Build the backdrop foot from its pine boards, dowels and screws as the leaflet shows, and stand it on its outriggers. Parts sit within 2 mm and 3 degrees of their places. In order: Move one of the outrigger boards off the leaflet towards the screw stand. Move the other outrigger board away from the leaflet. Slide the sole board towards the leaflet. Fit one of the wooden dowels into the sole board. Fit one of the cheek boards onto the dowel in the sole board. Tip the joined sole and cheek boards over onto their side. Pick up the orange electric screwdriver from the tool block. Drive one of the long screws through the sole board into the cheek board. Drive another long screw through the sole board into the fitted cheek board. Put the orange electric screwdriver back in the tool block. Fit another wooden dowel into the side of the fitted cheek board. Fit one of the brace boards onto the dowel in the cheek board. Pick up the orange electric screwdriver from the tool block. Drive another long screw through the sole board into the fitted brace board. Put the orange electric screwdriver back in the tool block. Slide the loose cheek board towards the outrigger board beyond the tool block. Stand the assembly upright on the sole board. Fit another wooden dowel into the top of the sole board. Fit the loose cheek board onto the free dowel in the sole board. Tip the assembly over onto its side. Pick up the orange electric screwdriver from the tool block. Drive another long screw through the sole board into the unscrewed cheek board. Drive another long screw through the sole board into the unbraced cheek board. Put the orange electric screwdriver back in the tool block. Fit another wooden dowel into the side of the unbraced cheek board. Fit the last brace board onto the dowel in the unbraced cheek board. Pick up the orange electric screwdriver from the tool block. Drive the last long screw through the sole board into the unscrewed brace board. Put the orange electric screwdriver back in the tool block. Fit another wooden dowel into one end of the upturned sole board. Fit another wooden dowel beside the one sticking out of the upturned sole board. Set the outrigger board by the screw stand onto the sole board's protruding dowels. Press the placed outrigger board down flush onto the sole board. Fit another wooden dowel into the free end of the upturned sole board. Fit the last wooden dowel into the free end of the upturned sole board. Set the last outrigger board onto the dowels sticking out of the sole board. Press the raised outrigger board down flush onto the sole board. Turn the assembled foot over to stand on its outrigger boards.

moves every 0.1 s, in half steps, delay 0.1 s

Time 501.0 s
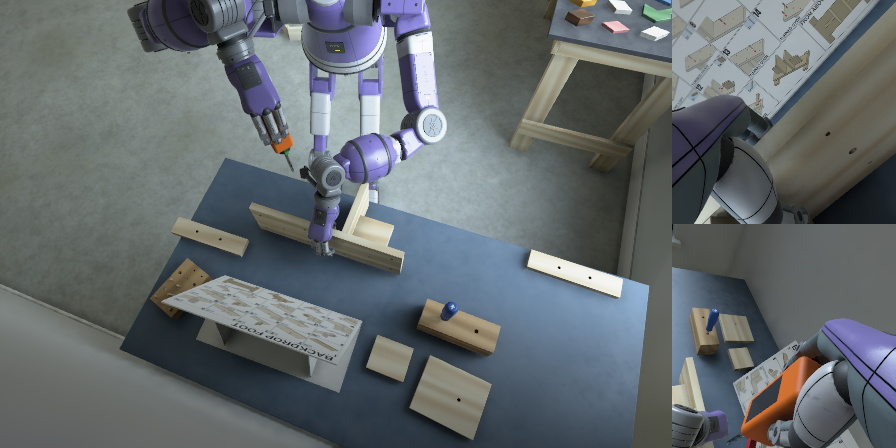C565 R460671383505600498538496408035t510525623i520574625m504577625r487576622e395662443 L474780367520598500543491590045t515483624i521423626m504424625r487423622e541739425

hold
L500498500
L498488500
L496474499
L492456500
L485440501
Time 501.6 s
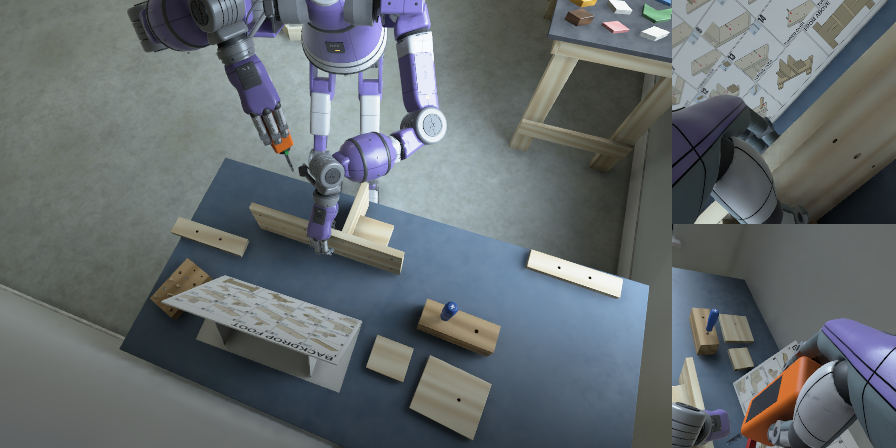C565 R460671383505600498538496408035t510525623i520574625m504577625r487576622e395662443 L474776367520598500543491590045t515483624i521423626m504424625r487423622e541738425

L485430501e488466479
L488432500
L490450500
L494470501
L496484501
